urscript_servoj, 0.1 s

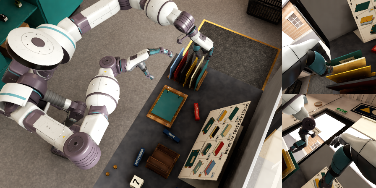R joints 149 25 -96 128 12 -82 80, 712 135 1166, 87 6 -49, 42 43 80, 119, tips 22 -22 146, 30 139 148, 6 139 150. L joints -47 123 98 89 72 -65 32, 907 355 1012, 10 -3 -99, -99 5 -10, 4, tips 21 -41 153, 24 -75 154, 9 -55 93. Torso joints 274. Base. Camera 845 -683 2372, -14 47 -87, 97 25 -1
servoj([2.6072, 0.4450, -1.6841, 2.2266, 0.2125, -1.4329, 1.3934]) # right
rq_move(0) # right
set_thumb([0.022, -0.022, 0.146]) # right
set_index([0.030, 0.139, 0.148]) # right
set_middle([0.006, 0.139, 0.150]) # right
servoj([-0.8283, 2.1534, 1.7124, 1.5515, 1.2637, -1.1425, 0.5648]) # left
rq_move(247) # left
set_thumb([0.021, -0.041, 0.153]) # left
set_index([0.024, -0.075, 0.154]) # left
set_middle([0.009, -0.055, 0.093]) # left
set_torso([0.274])
set_base([0.000, 0.000, 0.0000])

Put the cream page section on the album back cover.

set_thumb([0.022, -0.023, 0.146]) # right
set_middle([0.006, 0.140, 0.149]) # right
servoj([-0.8373, 2.1479, 1.7027, 1.5612, 1.2561, -1.1264, 0.5739]) # left
rq_move(246) # left
set_thumb([0.021, -0.040, 0.153]) # left
set_index([0.024, -0.075, 0.155]) # left
set_middle([0.009, -0.054, 0.092]) # left
set_base([0.000, 0.000, 0.0001])
